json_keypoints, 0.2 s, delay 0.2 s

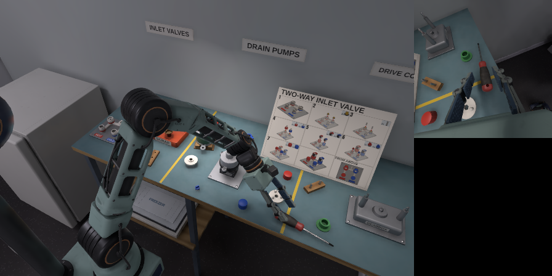R 415 -392 67, -10 -70 -71, -99 15 0, 52. Base. Camera -158 -410 868, 65 35 -68, 46 -89 -2
{"arm": {"points": [427.5, -308.1, 151.9, 451.1, -397.1, 66.8, 379.6, -386.6, 66.7]}, "base": [0.0, 0.0, 0.000]}

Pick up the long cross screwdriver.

{"arm": {"points": [425.9, -317.8, 112.0, 449.6, -406.8, 27.0, 378.2, -396.4, 26.7]}, "base": [0.2, 0.0, 0.000]}
